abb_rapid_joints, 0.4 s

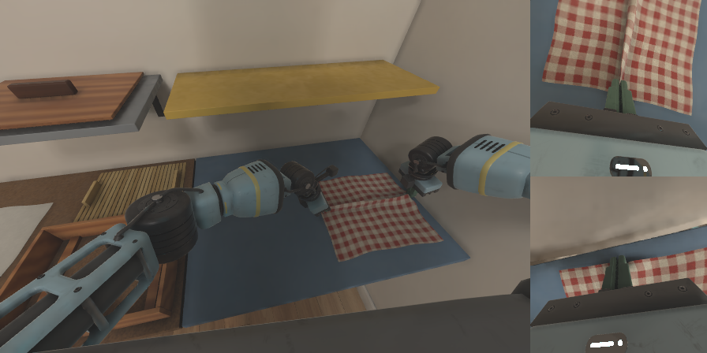R joints 106 61 -107 74 -108 71 -74, 530 -565 27, 4 -34 -94, -100 -9 0, 2. L joints 92 -13 -92 53 -94 46 -25, 502 -244 29, 5 -59 -80, -100 -8 -1, 2. Torso joints 438. Base. Head -6 47. Camera 176 -8 549, 68 -7 -73, -10 -100 0
T_ROB_R: MoveAbsJ [106.2,60.7,-107.3,73.9,-108.0,70.6,-74.3], vmax, fine, tool0;
T_ROB_R: g_MoveTo 1.9;
T_ROB_L: MoveAbsJ [92.1,-13.1,-92.0,52.6,-93.9,45.8,-24.7], vmax, fine, tool0;
T_ROB_L: g_MoveTo 2.2;
Set_torso [438.3];
Set_base [0.0,0.0,0.0];
Set_head [-5.7,46.9];

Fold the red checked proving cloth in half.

T_ROB_R: MoveAbsJ [108.8,62.1,-106.3,75.8,-107.9,74.1,-75.1], vmax, fine, tool0;
T_ROB_R: g_MoveTo 0.0;
T_ROB_L: MoveAbsJ [94.9,-11.9,-91.3,56.0,-93.9,47.8,-21.7], vmax, fine, tool0;
T_ROB_L: g_MoveTo 0.0;
Set_base [0.1,0.0,0.0];
